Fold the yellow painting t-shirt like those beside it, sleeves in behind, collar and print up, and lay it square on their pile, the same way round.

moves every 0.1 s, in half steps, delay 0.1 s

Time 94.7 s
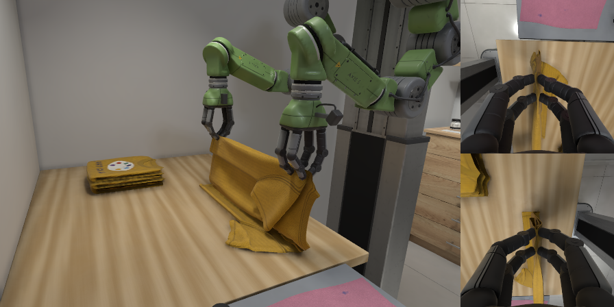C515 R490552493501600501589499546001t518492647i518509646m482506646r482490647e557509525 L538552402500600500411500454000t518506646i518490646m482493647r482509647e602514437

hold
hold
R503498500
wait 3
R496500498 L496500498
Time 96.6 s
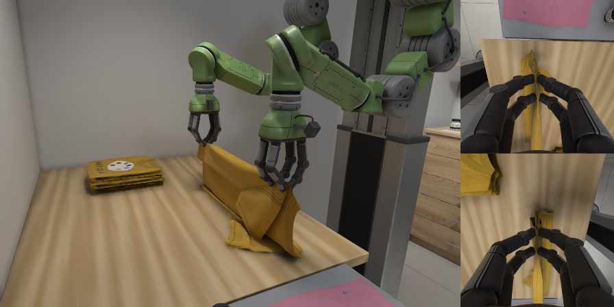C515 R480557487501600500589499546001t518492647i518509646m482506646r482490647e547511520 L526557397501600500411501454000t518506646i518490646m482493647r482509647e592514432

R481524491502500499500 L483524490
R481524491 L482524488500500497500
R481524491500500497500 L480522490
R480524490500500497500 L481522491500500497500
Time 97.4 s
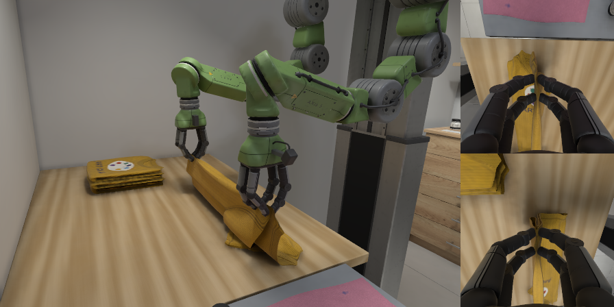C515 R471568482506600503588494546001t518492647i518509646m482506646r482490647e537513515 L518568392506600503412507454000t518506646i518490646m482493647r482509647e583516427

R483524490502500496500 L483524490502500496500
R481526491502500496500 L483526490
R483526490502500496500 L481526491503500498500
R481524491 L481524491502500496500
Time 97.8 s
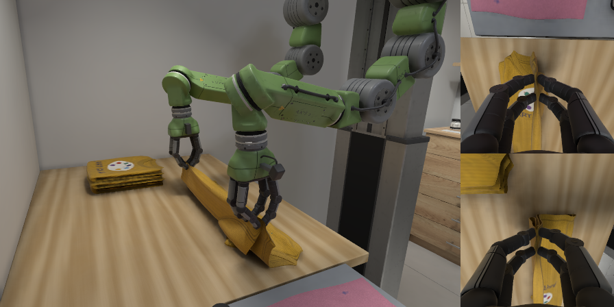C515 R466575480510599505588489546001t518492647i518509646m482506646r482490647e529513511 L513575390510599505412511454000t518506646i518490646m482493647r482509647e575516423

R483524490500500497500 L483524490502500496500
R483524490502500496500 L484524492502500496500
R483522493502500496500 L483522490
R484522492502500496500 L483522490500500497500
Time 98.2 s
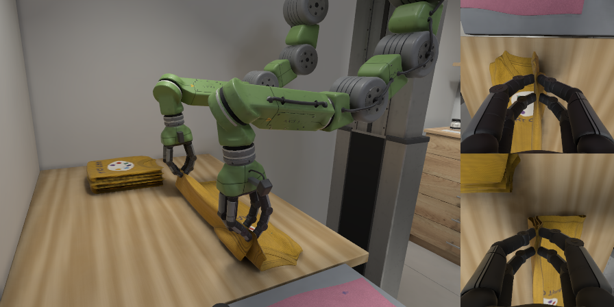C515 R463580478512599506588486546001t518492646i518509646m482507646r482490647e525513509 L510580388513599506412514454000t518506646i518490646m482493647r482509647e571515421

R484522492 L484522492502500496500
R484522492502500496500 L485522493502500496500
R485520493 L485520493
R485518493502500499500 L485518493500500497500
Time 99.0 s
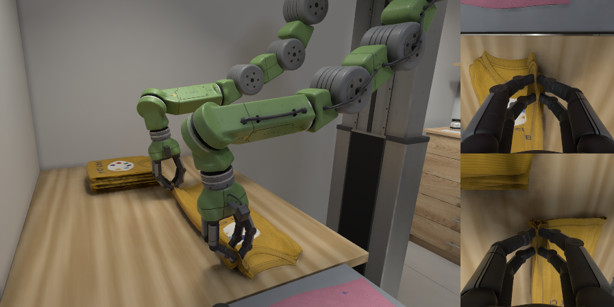C515 R455589474518598509587479545001t518492646i518509646m482507646r482490647e510507502 L502590384519598510413521455000t518506646i518490646m482493647r482509647e557509413

R489512495 L491512494500500497500
R490510497502500499500 L492510496
R495508496 L492508496
R496502498 L497504500500500500500
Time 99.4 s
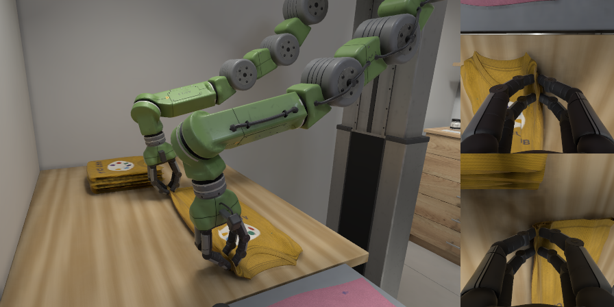C515 R452592473520597510586478545001t518493646i518509646m482507646r482490647e505503499 L500592382520597510414522455000t518506646i518490646m482493647r482509647e552505411

hold
R504498502
hold
hold
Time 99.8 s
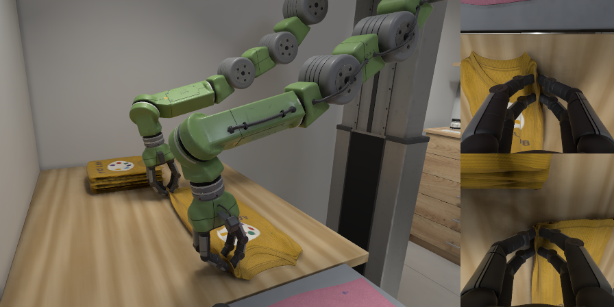C515 R452592473520598510586478545001t518493646i518509646m482507646r482490647e505503499 L499592382520597510414522455000t518506646i518490646m482493647r482509647e551505410

hold
hold
R504498502 L506498501
hold
L504498502
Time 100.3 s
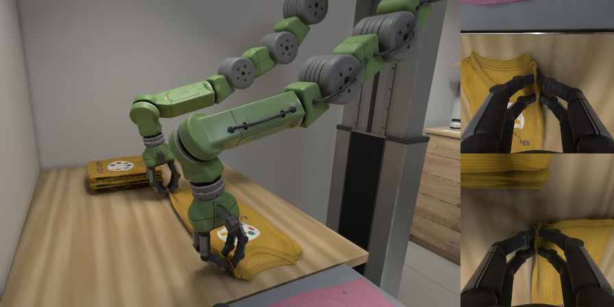C515 R452592473520598510586478545001t518493646i518509646m482507646r482490647e505503499 L500593382520597510414522455000t518506646i518490646m482493647r482509647e552505411

hold
hold
hold
hold
R503496500500502497500t500525484i500465475m500465475r500538474 L503496500503500500500t500476484i500536475m500536473r500462473
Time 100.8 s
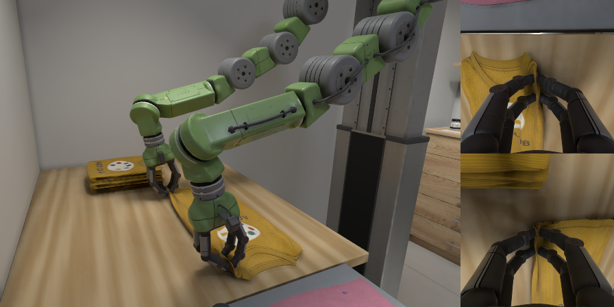C515 R452592473520598510586478545001t518493646i518509646m482507646r482490647e505503499 L500592382520597510414522455000t518506646i518490646m482493647r482509647e552505411

R501496502t500503495i500490492m500491492r500512492 L500496500t500499495i500511492m500510491r500488491
R497496500500500500500t500480500i500517500m500519500r500485500 L499496498500500500500t500521500i500484500m500482499r500517499
R500498500t500475501i500524501m500526500r500477500 L499496498t500526501i500476501m500474500r500525500
R499494498t500473501i500529502m500529501r500472501 L499494498t500527502i500471503m500471502r500529502
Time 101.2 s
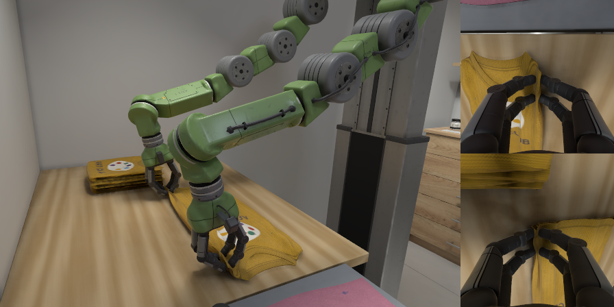C515 R452592472521597510586477545014t518483645i518513645m482513645r482486645e503501498 L499592382520597511414523455014t518516645i518487644m482487644r482513645e551504410

R500496500t500488501i500516501m500516501r500484501 L500496500t500512501i500485501m500484501r500516501
R499494498500500503500t500497500i500505500m500505500r500495500 L497496500500500503500t500503500i500495500m500495500r500505500
R496494498t500502500 L496494498t500498500i500501500
R496494498500500503500 L496494498498500504500
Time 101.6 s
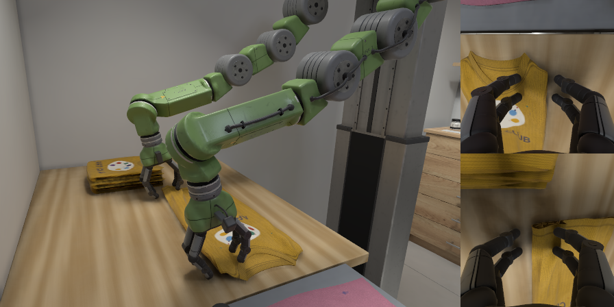C515 R451592472520598510587478545053t518466647i518534647m482534646r482466647e502500498 L498592381519598511413522455052t518534647i518466647m482466646r482534646e550503409

R494494499498500504500r500501500 L496494498r500499500
R496496498498500504500 L496496498498500504500
R496494498498500504500 L493494497498500504500
R495492496496500505500 L496494498498500504500
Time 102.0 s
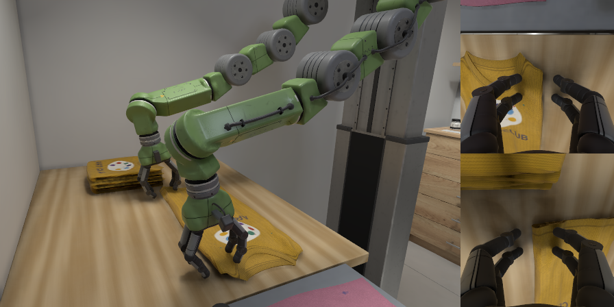C515 R449591471517598509587480545051t518467646i518534647m482534646r482466647e502500498 L496591381517598509413519455050t518533646i518467647m482466646r482533646e550503409

R496492498496500505500 L495490496496500505500
R496488498496500505500 L496488498497500507500
R496484498497500507500 L496484498497500507500
R497480500497500507500 L498480497497500507500
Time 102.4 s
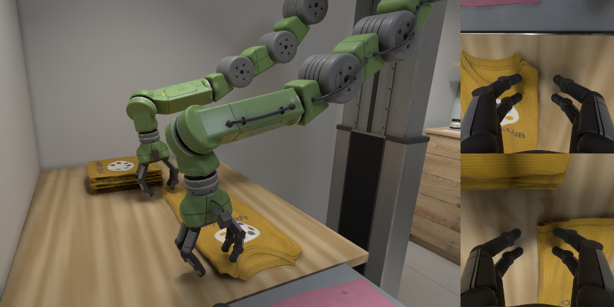C515 R447589470513599507588485545051t518467646i518534647m482534646r482467647e505503499 L494589379513599507412515454050t518533646i518467647m482466646r482533646e552505410

R500478500497504507500 L499478498496502505500
R504476502496508505500 L502478499496506505500
R506476501496510505500 L503476498497510507500
R506474501497512507500 L504474499497512507500
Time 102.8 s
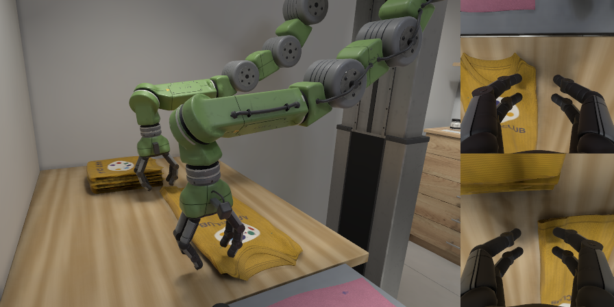C515 R447585470510599504590490542051t518467646i518534647m482534646r482467647e508505501 L493585379509599505410510457050t518533646i518467647m482466646r482533646e554507412

R508474501497514507500 L503474498497516507500
R508476501499516506500 L503474498496518505500
R507480500498518504500 L502476496498518504500
R507482500500522503500 L502480496500520503500
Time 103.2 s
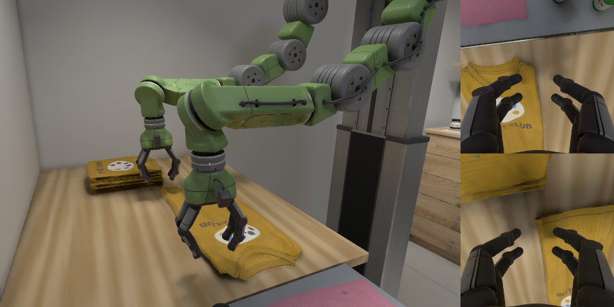C515 R448580469505600501595495531051t518467646i518534647m482534646r482467647e514509503 L493579378505600502405505469050t518533646i518467647m482466646r482533646e559509414

R509484499500524503500 L503480493500524503500
R510484497500524503500 L504480495498524504500
R510486497500524503500 L504480495498526504500
R510486497500526503500 L505482496500528503500
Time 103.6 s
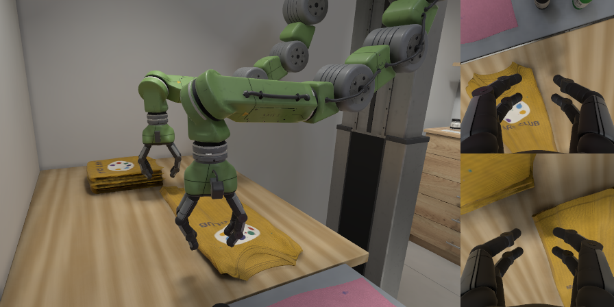C515 R449577469503600500599497513051t518467646i518534647m482534646r482467647e516510504 L494576376502600500401502487050t518533646i518467647m482466646r482533646e560509414

R513490498500528503500 L504482495501528502500
R512490496500528503500 L504486495501528502500
R512492496501528502500 L504488495500528503500
R512492496500528500500 L504490495500526503500
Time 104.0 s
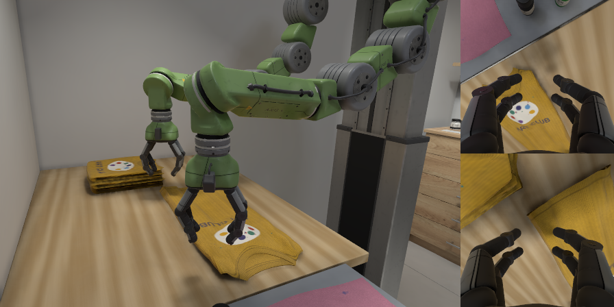C515 R451575468501600500600499492051t518467646i518534647m482534646r482467647e519512505 L494573375501600500400501508050t518533646i518467647m482466646r482533646e561508414

R512494496500526500500 L504492495501526502500
R512496496500524500500 L505494496500524500500
R510498497500522500500 L505496496500522500500
R509498499500518500500 L503498498500518500500
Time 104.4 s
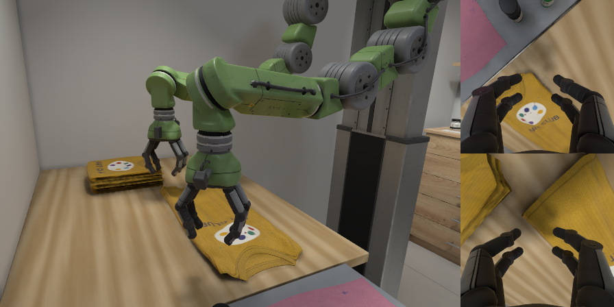C515 R453574467501600500597499474051t518467646i518534647m482534646r482467647e521513505 L495572374500600500403500526050t518533646i518467647m482466646r482533646e561508413

R506498498500510500500 L503498498500510500500
hold
hold
hold
B499501497
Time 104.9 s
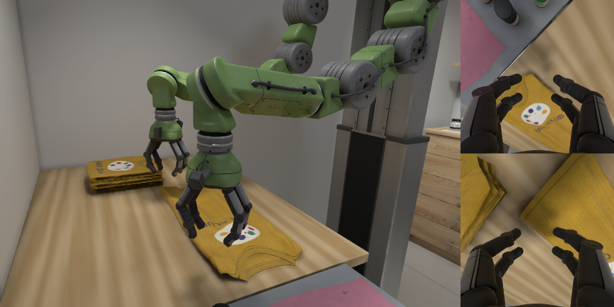C515 R454574467501600500595499470051t518467646i518534647m482534646r482467647e521513505 L495572373500600500405500530050t518533646i518467647m482466646r482533646e561507413

B496505490
B493511478
B489517466
R507496500 B485523455
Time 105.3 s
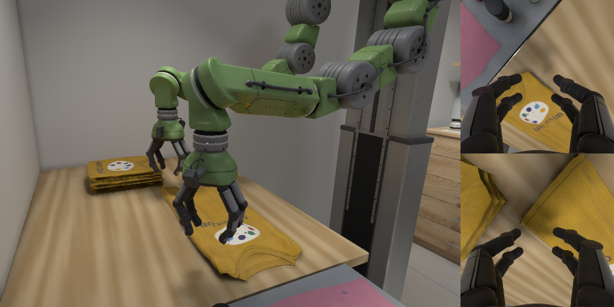C515 R456574473501600500593499464051t518467646i518534647m482534646r482467647e526513507 L491572378500600500406500535050t518533646i518467647m482466646r482533646e561507413

B482528446
B480532438
B478536431
B477538426
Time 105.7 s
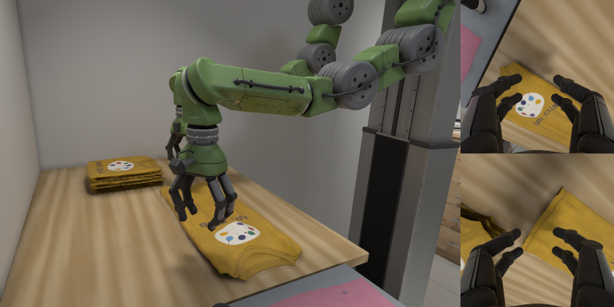C515 R469574491500600500586499448051t518467646i518534647m482534646r482467647e544513512 L487572391500600500414500551050t518533646i518467647m482466646r482533646e561507413

B476540422
B476541420
B476541421
B476540422
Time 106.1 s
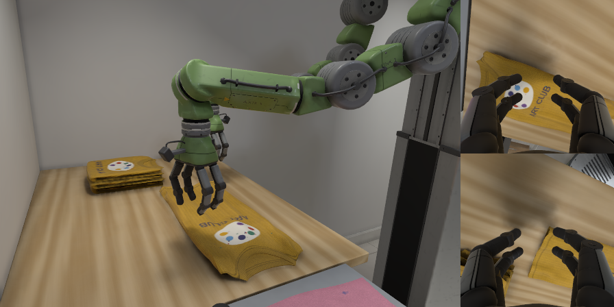C515 R489574510500600499571499430051t518467646i518534647m482534646r482467647e566513513 L483572409500600500429500570050t518533646i518467647m482466646r482533646e560507413

B477538426
B478535432
B480531439
B483527448
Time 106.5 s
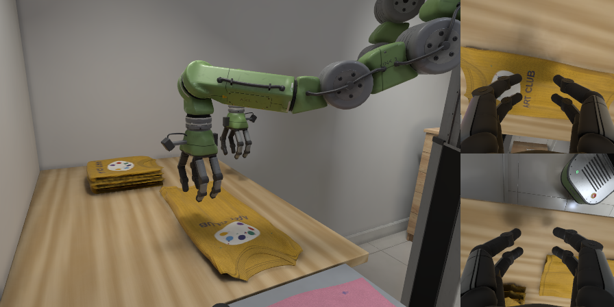C515 R510574522500600499555499417051t518467646i518534647m482534646r482467647e586513510 L483572424500600500444500583050t518533646i518467647m482466646r482533646e559507413

B487522457
B490516467
B493510479
B496504491
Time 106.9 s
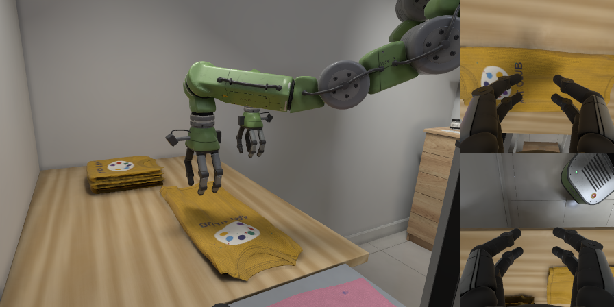C515 R521574527500600500546499411051t518467646i518534647m482534646r482467647e595513507 L484572432501600500453500588050t518533646i518467647m482466646r482533646e559507414

hold
hold
hold
hold
